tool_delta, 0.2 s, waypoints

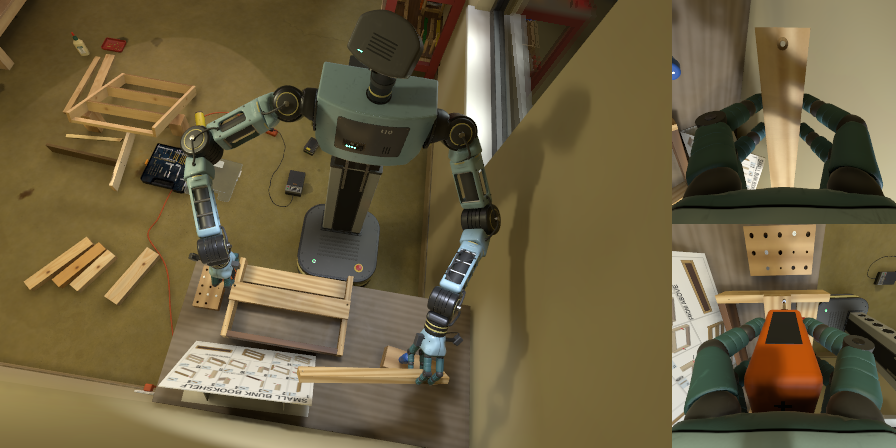R -241 1193 347, 0 100 1, 15 -1 99, 34, tips 19 -25 130, 19 25 130, -19 23 130, -19 -23 130. L 323 1111 49, -17 61 -78, 19 -75 -63, 30, tips 19 22 130, 19 -25 130, -19 -25 131, -19 22 130. Base. Camera 1441, 7 91 40, 100 -8 0

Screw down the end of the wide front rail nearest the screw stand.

R500501513499500500485t500541474i500445454m500447454r500553455 L499500501500500500486t500461478i500556448m500555447r500448453 B500500500
